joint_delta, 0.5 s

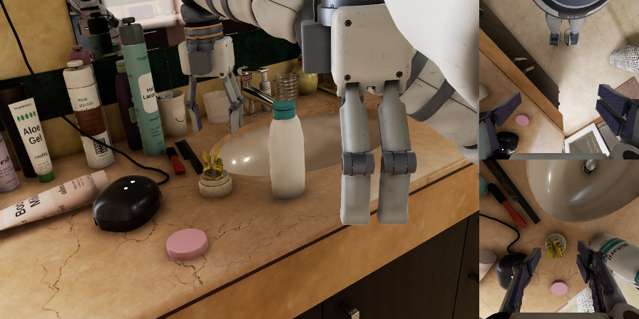R joints 151 -1 -67 52 48 -97 -128, 483 -419 983, -1 0 -100, -99 14 0, 64. L joints 160 4 98 82 135 103 -93, 278 -45 1060, 0 0 -100, 0 100 0, 120. Torso joints 369. Camera 325 285 1241, 15 -89 -43, -99 -12 -10

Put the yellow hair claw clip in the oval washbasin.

R494475539536497540408500 L500500500501500500500500
